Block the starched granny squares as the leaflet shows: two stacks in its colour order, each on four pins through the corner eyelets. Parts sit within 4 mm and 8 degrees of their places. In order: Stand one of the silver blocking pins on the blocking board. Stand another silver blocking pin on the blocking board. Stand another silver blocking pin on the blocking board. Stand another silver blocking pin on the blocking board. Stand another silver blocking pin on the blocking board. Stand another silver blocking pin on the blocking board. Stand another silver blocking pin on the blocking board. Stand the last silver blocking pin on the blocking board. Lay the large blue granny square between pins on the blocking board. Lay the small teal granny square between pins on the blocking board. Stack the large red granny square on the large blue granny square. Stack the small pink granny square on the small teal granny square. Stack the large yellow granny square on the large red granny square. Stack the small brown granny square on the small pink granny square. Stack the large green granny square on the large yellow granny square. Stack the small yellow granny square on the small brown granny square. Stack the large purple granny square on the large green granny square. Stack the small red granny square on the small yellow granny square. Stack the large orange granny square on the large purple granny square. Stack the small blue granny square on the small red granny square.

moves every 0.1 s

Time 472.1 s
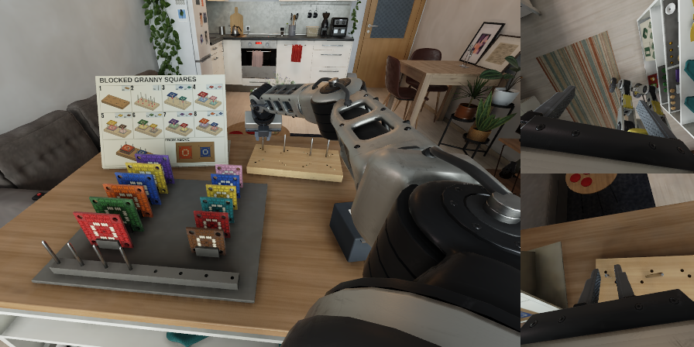C534 R505597445500581558600500501026e537538350 L403558200500600500560500580110e414532135 E447534

R492474475
R485479464499501500500
R478488456
R474495453500501500500e515492496
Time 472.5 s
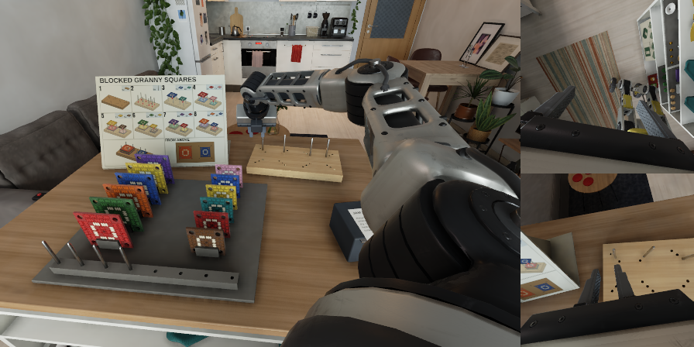C534 R500589433500582558600500500026e549532348 L403558200500600500560500580110e413532135 E447534

R474499452500502500500e507493498
R474499451e502494499
R474499452499501500500
R474500452499502500500
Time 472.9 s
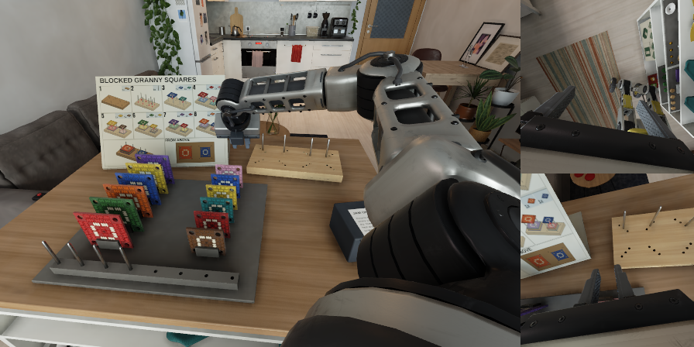C534 R487587409501581558600500498026e551529347 L403559200500600500560500580110e413532135 E447534

R473500451
R473499451499501500500
R473499452499501500500
R473499452
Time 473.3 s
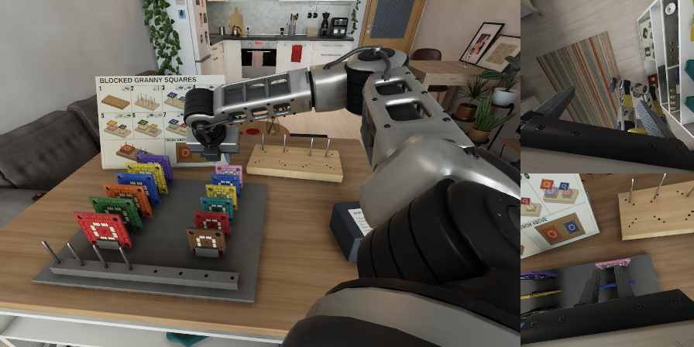C534 R476587388502582558600500496026e545527348 L403559200500600500560500580110e413532135 E447534

R474500452499502499500e471488501
R474500452
R474499452500501500500
R474499452499501500500
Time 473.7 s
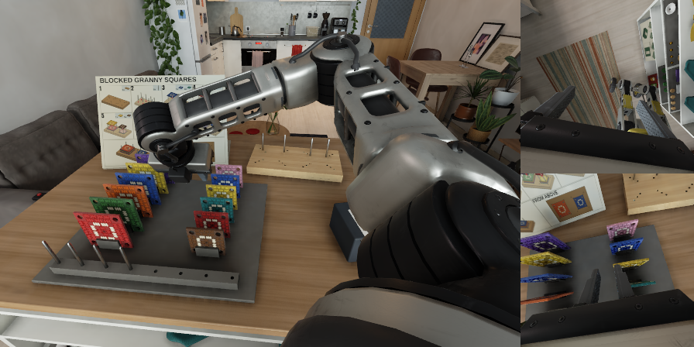C534 R465586369504582558600500494026e531523348 L403559200500600500560500580110e414532135 E447534

R474499453499501500500
R474499453500501500500
R474499452500502500500
R473498452e455493484
